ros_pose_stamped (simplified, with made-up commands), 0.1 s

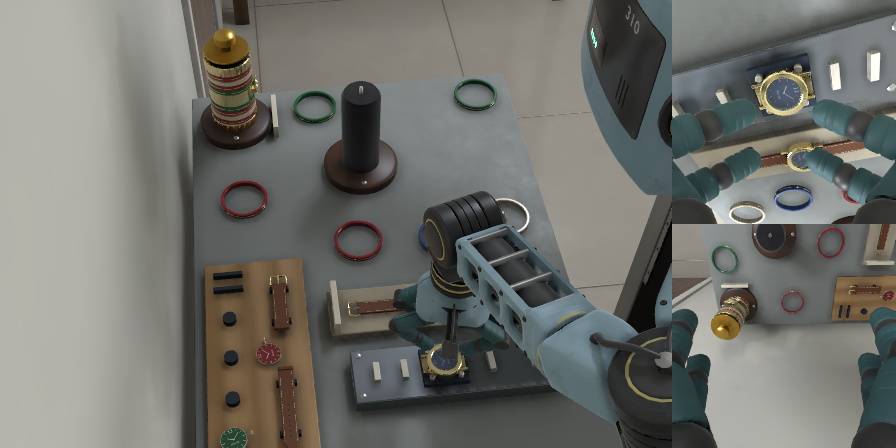R 451 -159 414, 0 0 -100, 0 100 0, 112, tips 19 -66 131, 19 66 131, -19 66 131, -19 -66 131. L 326 192 85, 0 -3 -100, 97 -26 1, 30, tips 19 23 109, 19 -23 109, -19 -23 109, -19 23 109. Base. Camera 508 799 1057, -5 -64 -77, -99 10 -2
right_pose: {position: {x: 0.4510, y: -0.1592, z: 0.4137}, orientation: {x: -0.001, y: -1.000, z: 0.000, w: 0.001}}
right_gripper: {position: 0.1117}
right_thumb: {thumb_x: 0.0186, thumb_y: -0.0659, thumb_z: 0.1311}
right_index: {index_x: 0.0186, index_y: 0.0657, index_z: 0.1312}
right_middle: {middle_x: -0.0186, middle_y: 0.0657, middle_z: 0.1312}
right_ring: {ring_x: -0.0186, ring_y: -0.0657, ring_z: 0.1312}
left_pose: {position: {x: 0.3260, y: 0.1919, z: 0.0851}, orientation: {x: 0.793, y: 0.609, z: -0.011, w: 0.014}}
left_gripper: {position: 0.0304}
left_thumb: {thumb_x: 0.0186, thumb_y: 0.0234, thumb_z: 0.1088}
left_index: {index_x: 0.0186, index_y: -0.0232, index_z: 0.1087}
left_middle: {middle_x: -0.0186, middle_y: -0.0229, middle_z: 0.1087}
left_ring: {ring_x: -0.0186, ring_y: 0.0230, ring_z: 0.1091}
base: {forward: 0.0000, left: 0.0000, turn_left: 0.000}

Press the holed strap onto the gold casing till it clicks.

right_pose: {position: {x: 0.4512, y: -0.1592, z: 0.4186}, orientation: {x: -0.001, y: -1.000, z: -0.001, w: 0.001}}
left_pose: {position: {x: 0.3261, y: 0.1925, z: 0.0900}, orientation: {x: 0.793, y: 0.609, z: -0.011, w: 0.013}}
left_gripper: {position: 0.0306}
left_thumb: {thumb_x: 0.0186, thumb_y: 0.0230, thumb_z: 0.1089}
left_index: {index_x: 0.0186, index_y: -0.0229, index_z: 0.1088}
left_middle: {middle_x: -0.0186, middle_y: -0.0232, middle_z: 0.1089}
left_ring: {ring_x: -0.0186, ring_y: 0.0226, ring_z: 0.1087}
base: {forward: 0.0000, left: -0.0002, turn_left: 0.000}
